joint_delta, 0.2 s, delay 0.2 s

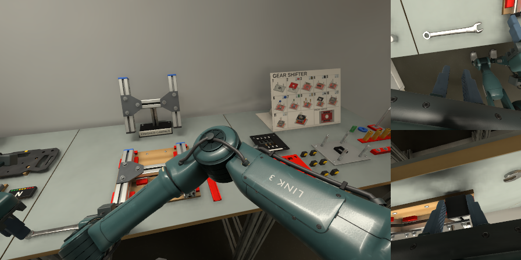R joints 81 -21 -119 83 -139 82 -60, 418 161 881, 71 1 -70, -1 100 0, 39. L joints 91 81 -94 125 88 -87 -156, 348 335 992, 0 0 -100, -35 -94 0, 24. Torso joints 439. Base. Camera 115 -16 1382, 79 -15 -59, -18 -98 0

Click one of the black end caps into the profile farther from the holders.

R498504496468499473480490 L498496499493500501497500 B500500500
